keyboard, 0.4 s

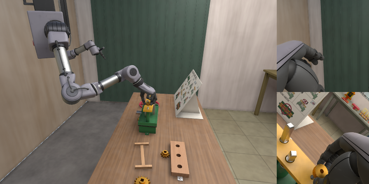R 56 423 913, 0 100 1, 99 0 11, 21, tips 15 28 124, 22 65 125, 5 64 125, -12 42 56, -28 39 51. L -377 258 1756, 33 65 68, 49 50 -71, 96, tips 15 12 123, 26 -105 124, 5 -106 125, -16 -106 122, -40 -102 103. Base. Camera 1429, 0 36 93, 100 0 0

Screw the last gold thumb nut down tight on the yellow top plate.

R> d1 f2 x15
